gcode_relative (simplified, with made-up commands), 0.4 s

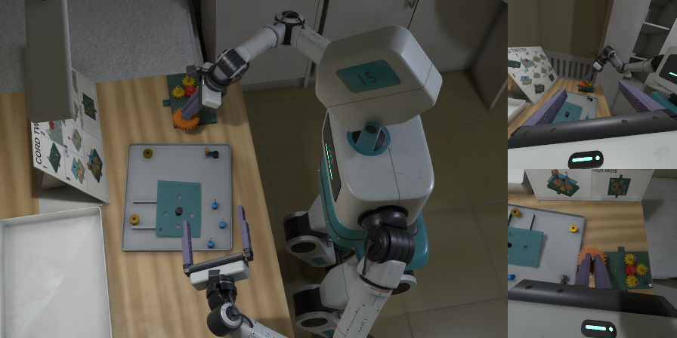R 487 -302 111, 47 -3 -88, -7 -100 0, 10. L 438 108 259, 2 -99 -10, -94 -5 33, 128. Base. Camera 491 847 1814, -9 -49 -87, -99 10 5

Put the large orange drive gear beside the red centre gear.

T1 G91 G1 X-20.2 Y-71.7 Z-20.9 A-0.4 B0.4 C-7.0 S0.2
